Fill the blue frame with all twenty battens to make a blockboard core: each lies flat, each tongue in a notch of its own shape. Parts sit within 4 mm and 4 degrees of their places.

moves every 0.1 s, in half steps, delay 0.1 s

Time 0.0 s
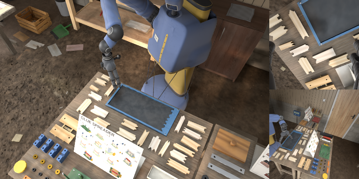C554 R453772473500600500550500413152t500408677i515590678m485590678e447670584

R502498499
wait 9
R504496501
R504490501e499494498
R502482499e499486496
R502474499e497480495
R504470499e497474495
R504462499e499466496
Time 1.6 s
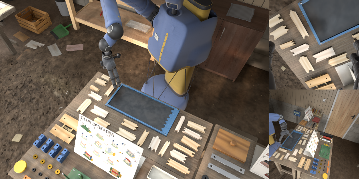C554 R453767473500600500550500413152t500408677i515590678m485590678e447665584

R502454499e501462496
R502448499e502460499
R504452501e501462498
R504456501e499464496
R502458499e499464496
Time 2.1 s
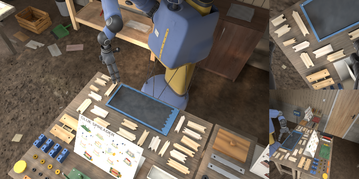C554 R453755473500600500550500413152t500408677i515590678m485590678e448653584

R502460499e499464496
R502462499e497464495
R504460499e497464495
R504456499e499464496
R502458501e499464498
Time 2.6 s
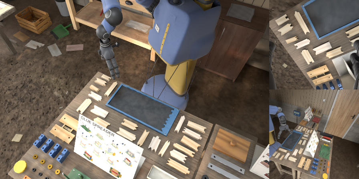C554 R453744473500600500550500413152t500408677i515590678m485590678e448642584

R502460501e497464497
R504458499e499462496
R504458499e499462496
R504458499e499464496
R502456499e499464496
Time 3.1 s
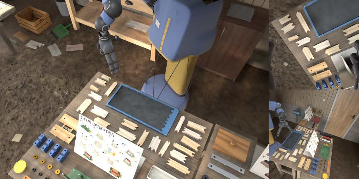C554 R453733473500600500550500413152t500408677i515590678m485590678e448631584

R502458499e497466495
R504462499e497466495
R504462499e497464495
R504458499e499462496
R502456499e499462496
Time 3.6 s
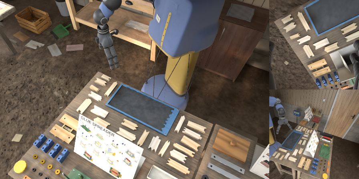C554 R453722473500600500550500413152t500408677i515590678m485590678e448620584

R502454501e499462498
R504460501e497464497
R504458499e499464496
R502460499e499466496
R504462499e497466495
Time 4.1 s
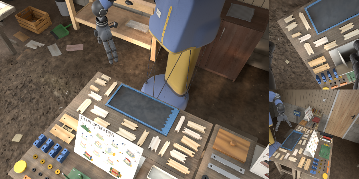C554 R453710473500600500550500413152t500408677i515590678m485590678e448608584

R504458499e499464496
R504460499e499464496
R504460499e497466495
R502458499e497464495
R502458499e499464496
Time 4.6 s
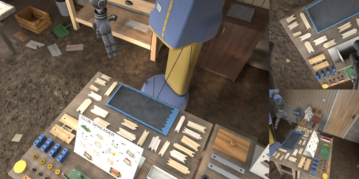C554 R453699473500600500550500413152t500408677i515590678m485590678e448597584

R504462499e497466495
R504468499e495468495
R504476499e493474494
R504484499e495486495
hold
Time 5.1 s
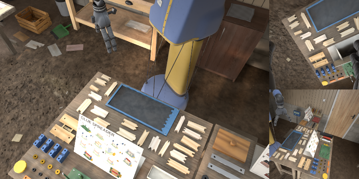C554 R453691473500600500550500413152t500408677i515590678m485590678e447589584

hold
hold
B500501504
B500502511
B500504520
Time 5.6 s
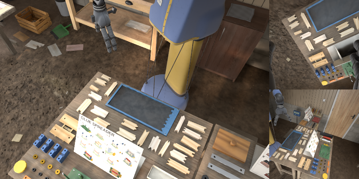C554 R454691472500600499550499413152t500408677i515590678m485590678e447589583

B499506530
B499508539
B500509547
B499511554
B498513561
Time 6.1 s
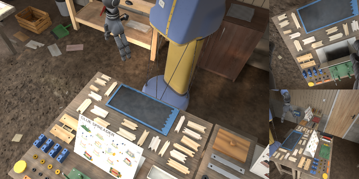C554 R476691451500600500562500422152t500408677i515590678m485590678e454589557

B499513567
B499514571
B498515576
B498516579
B498516579
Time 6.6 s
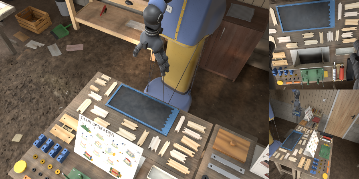C554 R523691424500600500581500441152t500408677i515590678m485590678e475589518

B498516579
B499516578
B499515577
B498514573
B498514568
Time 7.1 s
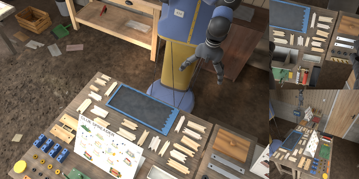C554 R582691409500600500595500468152t500408677i515590678m485590678e507589485

B499513563
B499511555
B499510548
B499508541
B499506532
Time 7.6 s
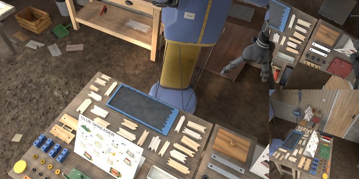C554 R624691409500600500599500488152t500408677i515590678m485590678e531589471

B500505522
B500503513
hold
hold
R495502505500498500500t500501500i500499500m500499500 B500500500
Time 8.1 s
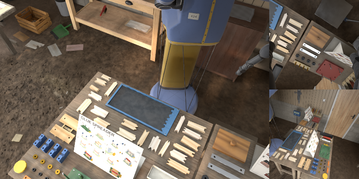C554 R639691411500600500600500496152t500408677i515590678m485590678e541589466

R488510507500496500500t500510500i500490500m500490500
R470528511500492500500t500512500i500488500m500488500
R448546517500488500500t500511499i500489499m500489499
R427562524500482500500t500508499i500490499m500490499e425522488
R412572526500478500500t500506500i500489500m500489500e413524491
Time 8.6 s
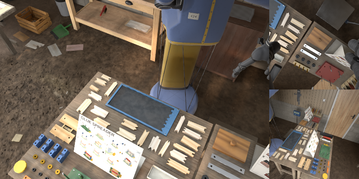C554 R630699414500600500600500504132t500422677i515576678m485576678e528592464

R407578529500476500500t500506500i500488500m500488500e411530491
R409578529500476500500t500506500i500488500m500488500e413532491
R409580529500478500500t500507500i500488500m500488500e417534494
R410578527500478500500t500508500i500488500m500488500e418536496
R408578527502476501500t500509500i500488500m500488500e419538499
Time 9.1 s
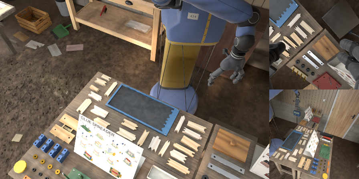C554 R603722421501600499597500526104t500432677i515558678m485558678e504600462

R407578529502476501500t500509500i500488496m500488496e421540501
R407580529499478502500t500509500i500488491m500488491e420542503
R407578529499478502500t500509500i500487484m500487484e424544504
R407578529500476500500t500509500i500488486m500488486e423546508
R407578529500476500500t500511494i500496492m500496492e422548512
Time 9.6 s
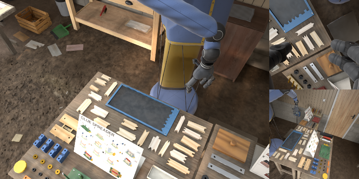C554 R576745428500600500588500548068t500446677i515536665m485536665e482612464

R407580529499478502500t500512489i500497497m500497497e424550513
R407580529499478502500t500512485i500498499m500498499e425554515
R410576527500476500500t500512489i500499500m500499500e426554519
R409578529500476500500t500507499i500496499m500496499e425556523
R407578529498478501500t500496504i500499500m500499500e424558527
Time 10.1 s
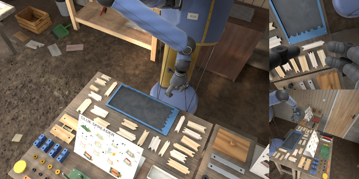C554 R549768436501600500575499567044t500466661i515532660m485532660e461626470

R408578527499478502500t500499498e426560530
R408578527499476502500t500502495e426562536
R412574526499478502500t500503496
R422568527499480502500t500505498i500495499m500495499e418590544
R434558522498484499500t500502499i500500501m500500501e408614556
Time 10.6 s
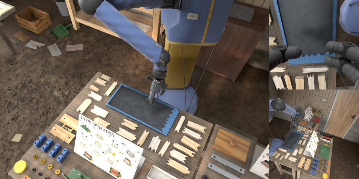C554 R523790443500600501558499581042t500466660i515530660m485530660e440645480

R448544517498488499500i500501500m500501500e428602551
R463528513499490502500e455572536
R483514508e473548522
R495506503e481532516
R500500500
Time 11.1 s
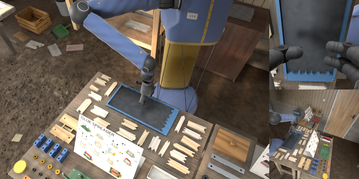C554 R512800446501600500550499587040t500468659i515530660m485530660e428663489

hold
hold
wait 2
R503496503
R505494503
hold
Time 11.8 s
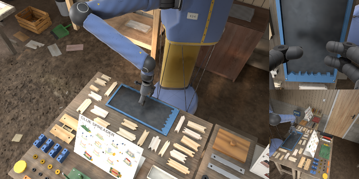C554 R512800446500600500550500586040t500468659i515531660m485531660e428663489

hold
hold
R498498506500504500500e488516513
R491500512500512500500e476530527
R471506523500530500500e459542551
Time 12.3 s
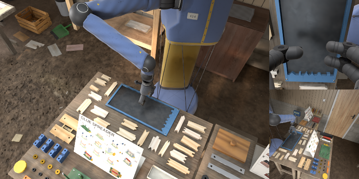C554 R511800447500600500554500584040t500468659i515531660m485531660e426666491

R451510536500552500500e452538572
R433516550499570502500e444536593
R422518560499582502500e444536607
R416520564500588500500e447538620
R415520562499590502500e448542629
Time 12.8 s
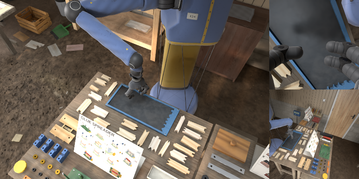C554 R491805461501600500595499531040t500468659i515531660m485531660e411676518

R417520562499590502500e459542628
R417520562501590502500
R415520562502590501500
R415520562499590502500
R415520562501588502500
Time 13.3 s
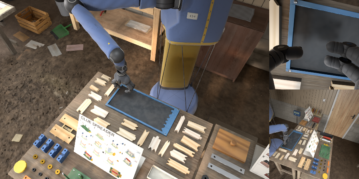C554 R469811476501600500589499454040t500468659i515531660m485531660e403685547

R417520560501588502500
R415520560501590502500e505544626
R415520562501590502500e510542625
R415520560499590502500e518542619
R419520561501584502500e520536603
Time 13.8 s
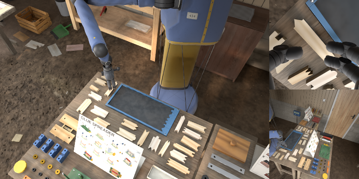C554 R442818495501600500512500401040t500468659i515531660m485531660e404700589

R428516553501576502500e520530586
R436514547499568502500
R453510535499552502500e513500545
R468506525501536502500e504484524
R482502512501520502500e500484508
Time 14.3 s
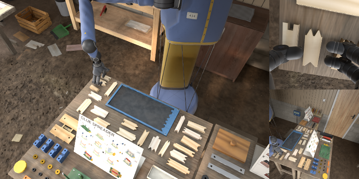C554 R426823506501600500456501410040t500468659i515531660m485531660e408703606

R492500506500508500500e499486502
Re499488498
hold
hold
R501502502499498502500
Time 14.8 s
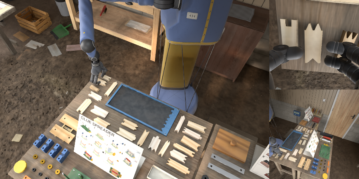C554 R425823507501600501452501412040t500468659i515531660m485531660e408700606

R501510504499494502500e497488495
R501518504e493474486
R501522502500498500500e493480486
R501520502e497494489
R501516502e499502498
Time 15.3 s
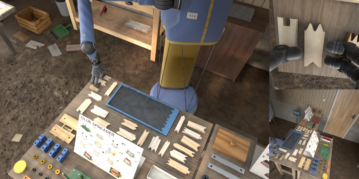C554 R424828507500600501455501411040t500468659i515531660m485531660e407696603

R501508502
R503502503
hold
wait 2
Rt500505500i500495500m500495500
hold
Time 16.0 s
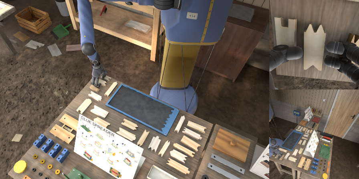C554 R425830507500600501455501411038t500469659i515530660m485530660e407697603

hold
Rt500503500i500495500m500495500
Rt500499499i500499500m500499500
R501498502t500501498i500498499m500498499
Rt500504497i500497498m500497498
Ri500497498m500497498
Rt500506498i500495498m500495498
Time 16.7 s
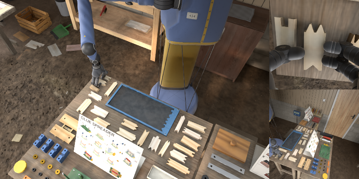C554 R424830508500600501455501411032t500472658i515526660m485526660e407697603

hold
R502494501
R502490501
R502482501
R501474502
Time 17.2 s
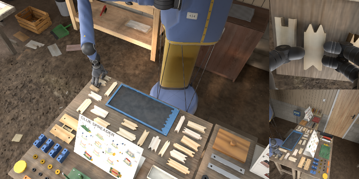C554 R424829507500600501455501411032t500472659i515526660m485526660e407697603

R504468499500496500500e499486502
R510466494500492500500e497480495
R526466480500482500500
R546468461500464500500
R566474441500444500500
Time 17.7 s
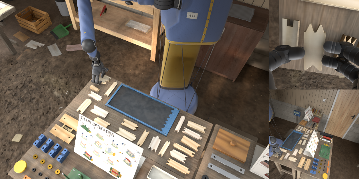C554 R427822505501600500462500408032t500472659i515526660m485526660e407694602

R584480425502430501500
R593488417502424501500
R596492414500420500500
R597496417500420500500
R595496418500422500500
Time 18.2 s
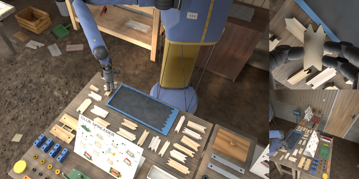C554 R449818484500600501528501404032t500472659i515526660m485526660e402691571

R595496418499422498500e512494362
R595496418499422498500e523492363
R596494414498420499500e529492361
R595496418500422500500e535490364
R597496417500420500500e542492366
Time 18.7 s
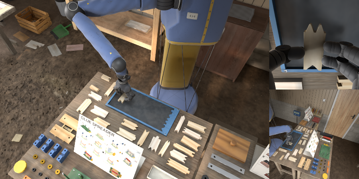C554 R478818458499600500591501458032t500472659i515526660m485526660e409688521

R595498418499422498500e549494374
R595500416499420498500
R595500416498420499500
R597502417498420499500
R592508419500424500500e574498394
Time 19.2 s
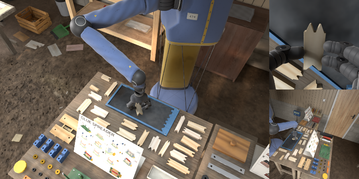C554 R505818434499600500594501533031t500472659i515526660m485526660e427687486

R587508422498428499500e574498404
R578508432498434499500e567500421
R564508447498446499500e554504440
R548506461498462499500e538502459
R529502477498476499500
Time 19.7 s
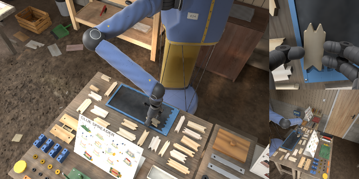C554 R526822415499600500558500582031t500472659i515526660m485526660e446686464

R516498488498486499500
R505496495
hold
hold
hold
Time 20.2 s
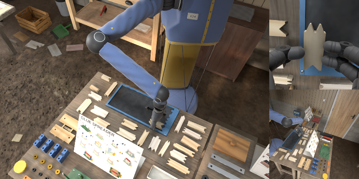C554 R529822412500600499550501587032t500472659i515526660m485526660e448686463

R503502503
R503508503
R501514502
R501518502
R503520503
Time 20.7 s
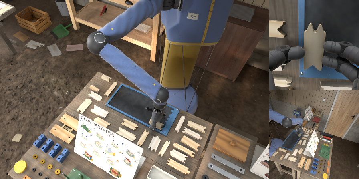C554 R529825412500600499550501586032t500472659i515526660m485526660e448688462

R504516501
R507508496
R510502492
R510498494
R507498498
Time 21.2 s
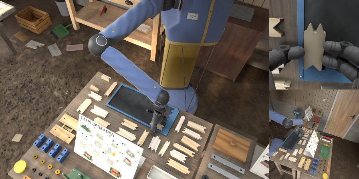C554 R530828411500600499550501586032t500472659i515526660m485526660e450690460

hold
hold
Rt500505498i500496499m500496499
Rt500502500i500499500m500499500
Rt500499500i500501500m500501500
Rt500497500i500502500m500502500
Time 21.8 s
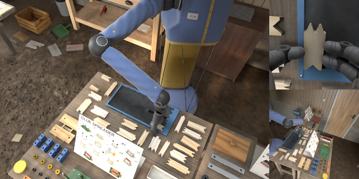C554 R531828410500600499550501587032t500472659i515526660m485526660e450691460

Rt500496500i500504500m500504500
Ri500504500m500504500
hold
hold
Ri500501500m500501500
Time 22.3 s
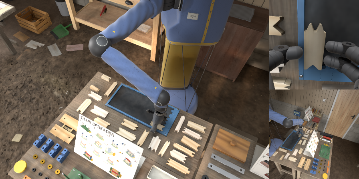C554 R531829410500600499550501587040t500468659i515530660m485530660e450691460

hold
R503494503
R503486503
R502478501
R502468499500504500500
R506462491500514500500e501480498
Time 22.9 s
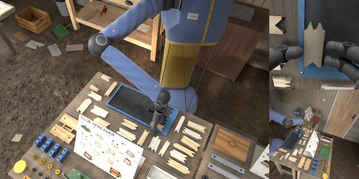C554 R531825410500600499551501586041t500468659i515531660m485531660e450689461

R513464476500532500500
R519474462500552500500
R524486449502570501500
R527494439501582502500e542520466
R528498435499588502500e544520466
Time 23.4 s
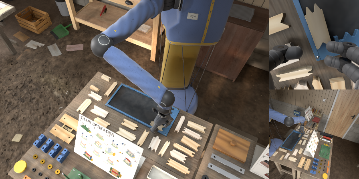C554 R536819398499600500588500547041t500468659i515531660m485531660e456689455

R531496432498592501500e544526468
R530496436498590501500e543530470
R530498436498590501500e545534471
R530494434498590499500e547528471
R530498434500592500500e554526469
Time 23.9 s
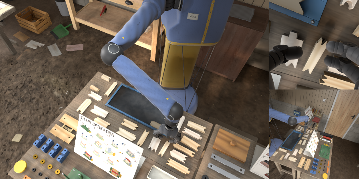C554 R544819379500600501592501461041t500468659i515531660m485531660e469696447

R530498434499590502500e561508467
R530500434498590501500e569488461
R530498434498590501500e567492466
R530498434498590501500e569510469
R530504436498590501500e572510470
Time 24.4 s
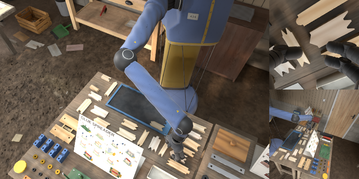C554 R551819362500600502536502407041t500468659i515531660m485531660e483695439

R527506437498586501500e571520474
R526506443498578501500e565532480
R523508452498568501500e560534485
R518506465498552501500e551530487
R513504476498536501500e537524493
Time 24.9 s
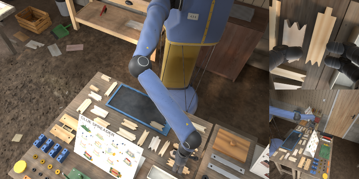C554 R558822345500600502459502409041t500468659i515531660m485531660e504702432

R508500488498520499500e521516498
R503498495498508499500
hold
R503498503
hold
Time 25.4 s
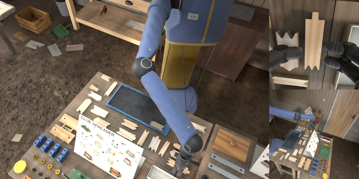C554 R558823343501600501451501413041t500468659i515531660m485531660e506703431

hold
R499504502
R499512504500502500500
R498518506
R501520504
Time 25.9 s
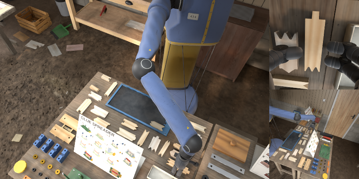C554 R558826343501600501450501413041t500468659i515531660m485531660e506705432

R501520502
R501516502
R501510502
hold
hold
